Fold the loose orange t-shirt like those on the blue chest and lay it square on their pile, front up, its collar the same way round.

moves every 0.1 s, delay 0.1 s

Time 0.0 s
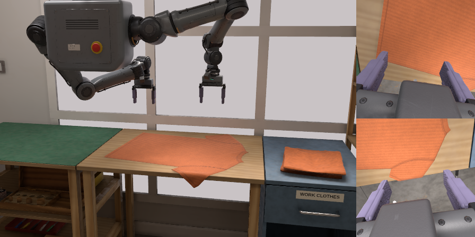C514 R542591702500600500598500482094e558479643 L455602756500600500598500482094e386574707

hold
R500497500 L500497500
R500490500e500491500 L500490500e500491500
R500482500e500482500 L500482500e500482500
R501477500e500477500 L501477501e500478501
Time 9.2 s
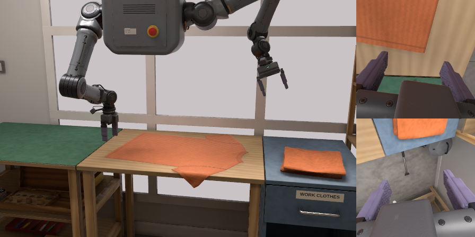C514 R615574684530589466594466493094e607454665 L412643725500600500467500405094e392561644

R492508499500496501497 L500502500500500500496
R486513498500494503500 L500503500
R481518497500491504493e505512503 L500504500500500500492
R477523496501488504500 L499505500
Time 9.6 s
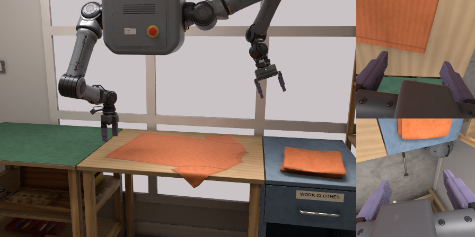C514 R611578684529590468595469499094e608457665 L412643725500600500468500405094e391561644

R473526496501487505489 L499505500500500500496
R473526496501487505500 L499505500
R473527497501486505496 L500506500500500500495
R472527497501486505500 L500506500
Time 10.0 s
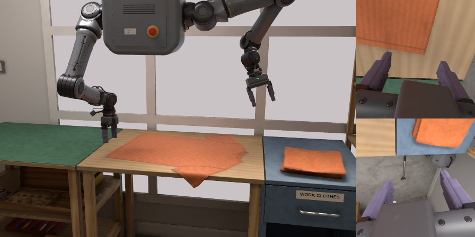C514 R600589682528593475595475517083e612467665 L412646725500600500468500405082e389561645

R472527496501487505496 L499506500500500500496
R473526496501487505500 L499505500
R473526496501486505496 L500505500500499500496
R472527496501486505500 L500506500
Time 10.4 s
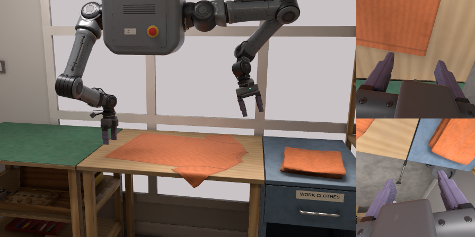C514 R588601680526595482592482536075e614485660 L412648725500600500468500405073e387561647

R472527496501487505496 L500506500500500500496
R472526496501487505500 L499505500
R472526496502486505496 L499505501500500500495
R472527496502486505500 L500506500
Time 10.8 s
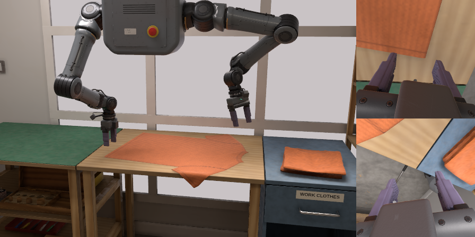C514 R575613678521597488583489555067e612505649 L412651725500600500468500405065e385561648

R472526495501487505496 L500506500500500500496
R472526496501487505500 L500506500
R472526496501486505496 L500506500500500500496
R472526496501486505500 L499505500
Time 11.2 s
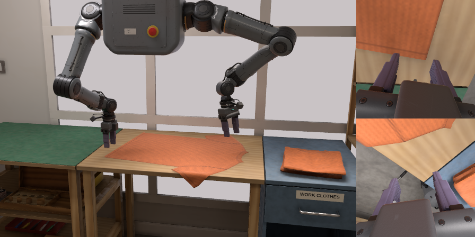C514 R563625676516599493571493570059e607516642 L412653726500600500468500405056e384562649

R471526496501486506496 L499505500500500500496
R472526496501486506500 L500506500
R472525496502486505496 L500506500500500500496
R472525496502486505500 L500505500
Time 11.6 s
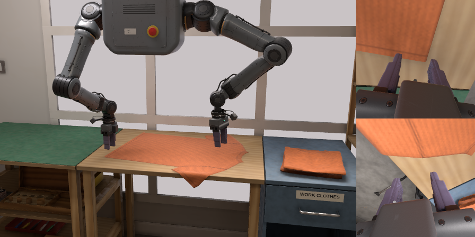C514 R550637674509600497555498584051e601525636 L411656725500600500468500405048e383562651

R474524496501487505500 L500505500500500500497
R478521497501489504500 L500505500
R483516497501492503497 L499503500
R489510498501494502500 L500502500
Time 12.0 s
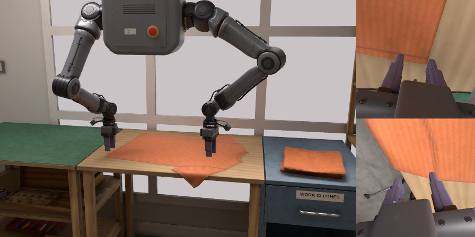C514 R539647672502600499538500593047e595534634 L411658726500600500468500405041e382562652

R494505499
R498502500500499501500
hold
hold
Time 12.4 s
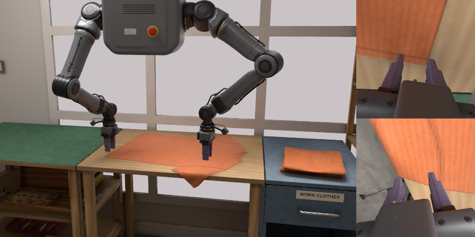C514 R536650671500600500532500595044e593536633 L411659726500600500468500405041e382563652

hold
hold
R500506500 L500503500
R499512499 L499506500
R498517499 L499508500
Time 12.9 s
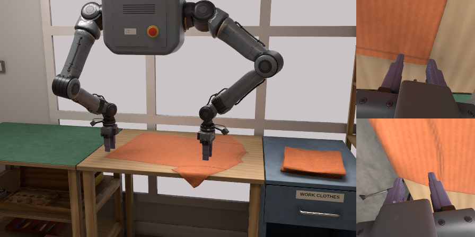C514 R536651671500600500532500595044e593537633 L411659726500600500468500405041e382563652

R499519499 L500508500
R499520500 L501509500
R500520500 L500509500
R499518499 L500508500
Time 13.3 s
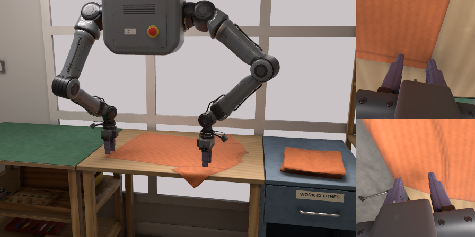C514 R535659671500600500532500595044e589542633 L411663726500600500468500405041e381563654

R499514499 L500506500e502500501
R500508499 L500503500e503500499
hold
hold
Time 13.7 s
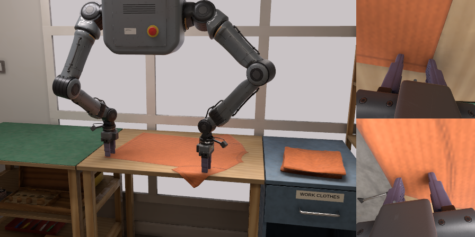C514 R535666670500600500532500595044e586545634 L411666725500600500468500405041e382564655

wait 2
R500501500 L500501500
L500502500
R500502500 L500503500
R500503500 L500503500
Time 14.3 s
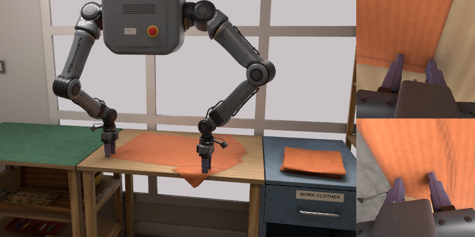C514 R535666670500600500532500595044e586545634 L411666725500600500468500405041e382564655

L500502500500500500497
R500502500 L500503500500500500496
R500502500 L500503500500500500508
R500502500
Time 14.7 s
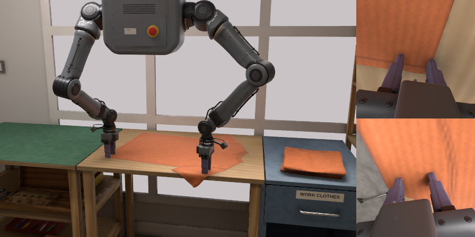C514 R535667670500600500532500595044e585546634 L411667726500600500468500405041e382564656

R500503500
R500502500500500500493 L499503499500500500497
hold
hold
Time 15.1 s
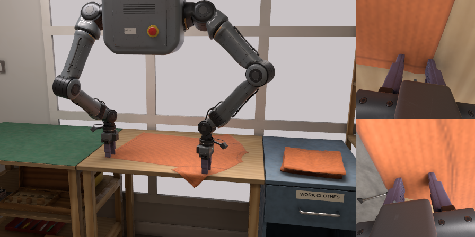C514 R535667670500600500532500595044e585546634 L411667726500600501468501405039e381564656

L500502499499500500495
hold
hold
R500502500500500500494 L500503499499500500495
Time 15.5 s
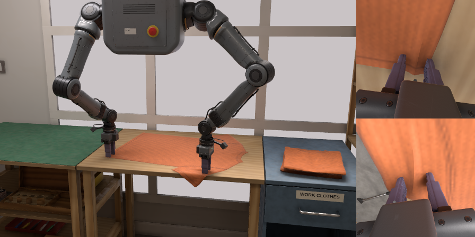C514 R535667671500600500532500595037e585546634 L411667726500600501468501405034e381564656

R501502501 L500503500
R501502502500500500495 L500503500500500500494
R502502503 L500503501
R502502503500500500494 L500503501499500500496
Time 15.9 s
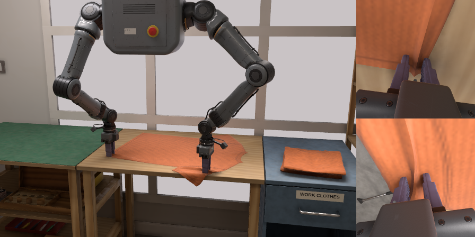C514 R535667671500600500532500595027e585546634 L412667726500600501468501405023e382564656

R502502504 L501503502
R502502503500500500495 L501503502499500500495
R502502504 L501503503500500500500
R502502504500500500494 L501502502500500500495
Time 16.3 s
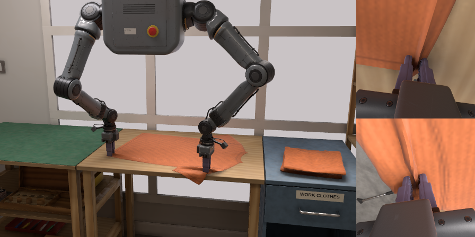C514 R535667672499600500532500595016e585546635 L412667727500600500468500405014e382565657

R502502504 L501503503
R502502503500500500497 L501503502500500500497
R502502504 L501503503
R502502503 L501502503
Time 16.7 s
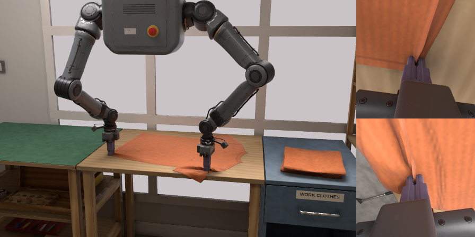C514 R536667674499600500532500595004e585546635 L412667728500600500468500405005e382565658

R502502504 L501502503
R502502505 L501503503
L501502502
hold
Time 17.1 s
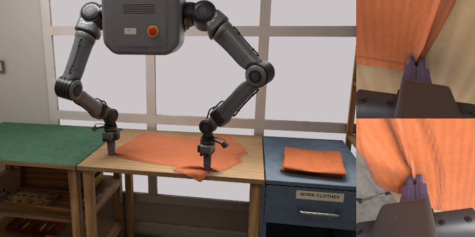C514 R536667675499600500532500595004e585547636 L412667729500600500468500405005e383565659

hold
hold
L501503501
hold
hold
L500503500
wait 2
R501500502 L500502500499500500500
R502498503499500500500 L501501500
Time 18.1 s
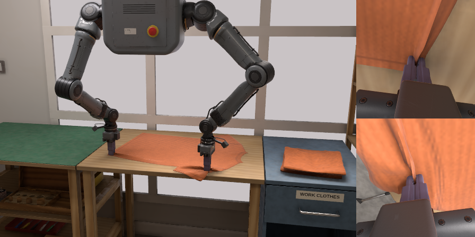C514 R536667675499600500532500595004e585547636 L413667730500600500468500405005e383565659

R502495504498500500500 L501499501498500501500
R502491505497500501500 L501497502497500501500
R503488507497500501500 L501495503496500501500
R503486509496500501500 L502493504496500501500
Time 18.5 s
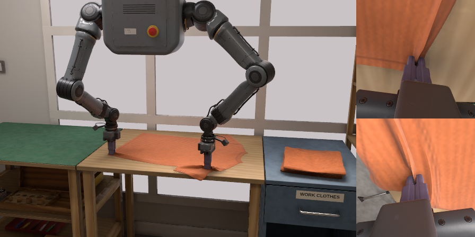C514 R537665676499600497532503595004e586546636 L413666730499600497468497405005e385566660

R504485511495500501500 L503492505495500501500
R504485513495500502500 L502492506495500502500
R504485513495500502500 L503492506495500502500
R504486512495500502500 L502493506495500502500
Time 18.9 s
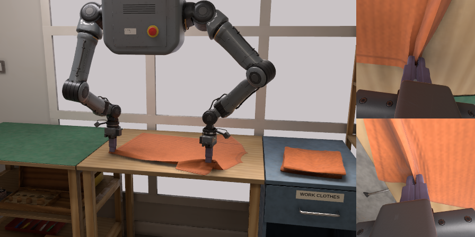C514 R538658681497600491532510594004e587547638 L414663732497599490468490406005e390569662

R505487514494500502500 L502493508493500502500
R505486515492500502500 L503492509492500503500
R506485517491500503500 L504491510492500503500
R506485517491500503500e498511533 L504491510491500503500
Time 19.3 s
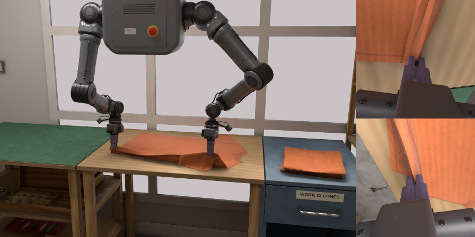C514 R541652687494598482532519593004e585551644 L415659735494598481469480407005e398571667

R507486518491500503500e504505540 L505492512491500503500
R507488520491500503500e512495548 L505493513491501503500
R506491519490500503500e516488553 L504495512491500503500
R507494518490500503500e513486551 L504497511492500504500
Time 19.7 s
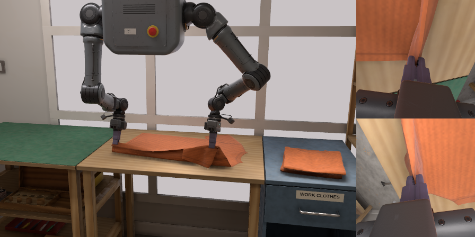C514 R543645696489595469531533589004e587552661 L417656740490594468469466411005e405574677

R507498517491500503500e507488545 L503499510492500504500
R507501516492500503500e501490541 L502500510492500503500
R506505517492500503500e495493539 L503501510492500502500
R506507517492500503500e490496538 L504502510492500503500
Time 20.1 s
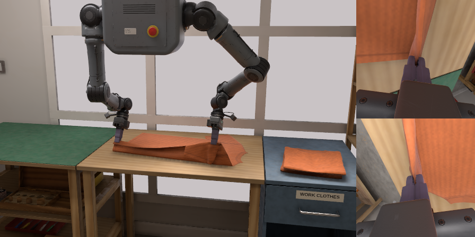C514 R546644703486589456529546584004e590547681 L418655745485589456472453416005e409574689

R506510517492500503500e486499538 L504504510492500503500
R506512516492500503500e481500537 L503504509492500503500
R504511514493500503500e479502532 L502504507493500503500
R503510511495500502500e480502526 L502504506495500502500
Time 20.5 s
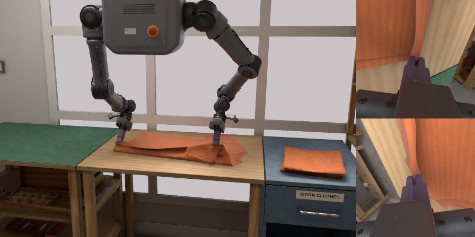C514 R549648711481582446527558577004e584546698 L420656749482582445474442423005e411573702

R503508506497500501500e486501518 L501503504497500501500
R502505503498500500500e491500512 L501502502498500500500
R501502501 L501501500499500500500
L500500500
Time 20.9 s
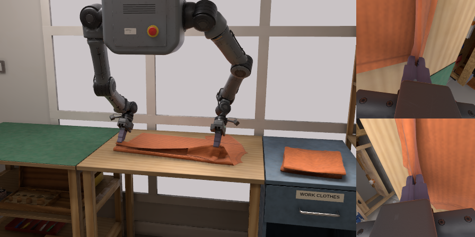C514 R550652714480578441526563574004e577546707 L420658751480578440475437426005e412571709

hold
hold
hold
hold
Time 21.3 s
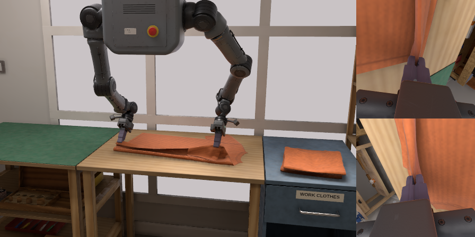C514 R550652714480578441526562574004e577546707 L420658751480578440475437426005e412571709

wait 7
R501503503499500501500 L501502501499500500500
R502506505498500501500 L501503503498500501500
R502509508497500501500e475502521 L501504505497500501500
R503511509496499501500e464501527 L502505505497500501500
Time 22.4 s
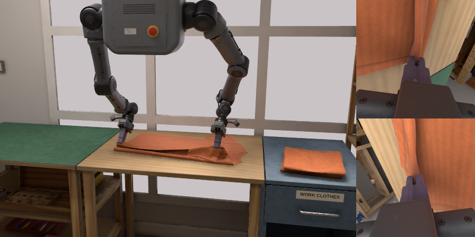C514 R550654716479576439525564572004e574547709 L421659752479576439476435428005e412571711

R503509508e465505523 L501504504498500501500
R502505506498500500500e468505515 L501502503498500501500
R501506501498501500500e469504512 L501502501
R500507504e472503510 L500502503499500500500
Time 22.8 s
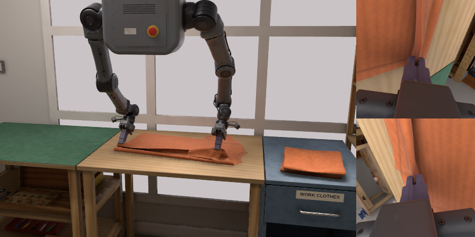C514 R551657719478574436525568569004e559548719 L421660754478574436476432430005e413568719

R503506505499500500500e473504506 L500503503498500500500
R504505507e473508501 L502503503498500501500
R503505509499499501500e485505501 L502503503498500501500
R502505506498499501500e501497504 L501503503498500501500
